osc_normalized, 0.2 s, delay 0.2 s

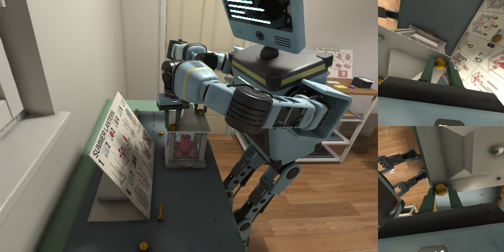R 322 -49 1074, -1 0 -100, 99 -14 -1, 31. L 475 54 1075, 0 0 -100, 100 3 0, 31. Base. Camera 668 771 1514, -30 -81 -51, -95 30 8

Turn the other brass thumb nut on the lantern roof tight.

[0.000, 0.000, 0.000, 0.002, 0.002, -0.660, 0.73, 0.000, 0.000, 0.000, 0.001, 0.003, -0.658, 0.73, 0.000, 0.000, 0.000]
